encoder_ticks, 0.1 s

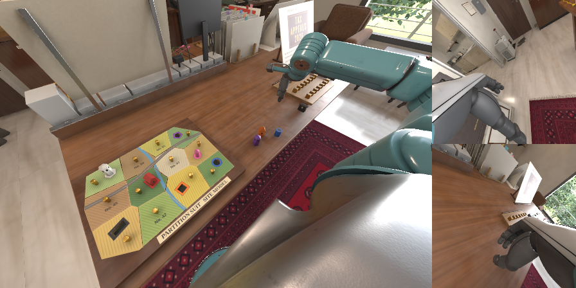R joints 113 100 -96 115 53 -82 79, 437 -585 94, 1 0 -100, 48 -88 1, 25, tips 15 27 124, 24 67 126, 7 67 126. L joints 119 145 -34 118 105 -114 13, 95 539 309, 0 0 -100, -78 -63 0, 96, tips 15 12 123, 21 -106 124, 4 -106 125. Torso joints 152. Base. Head -39 52. Camera 199 -48 436, 48 -39 -78, -63 -78 0
3336,3189,956,3356,2649,1113,2943,25,15,27,124,24,67,126,7,67,126,3404,3697,1656,3395,3238,756,2196,96,15,12,123,21,-106,124,4,-106,125,152,0,0,2048,1603,2635

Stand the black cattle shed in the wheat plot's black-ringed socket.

3335,3199,962,3282,2643,1074,2983,24,15,27,124,24,67,125,7,67,126,3403,3697,1657,3394,3238,756,2196,96,15,12,123,21,-106,124,4,-106,125,152,0,0,2048,1603,2635
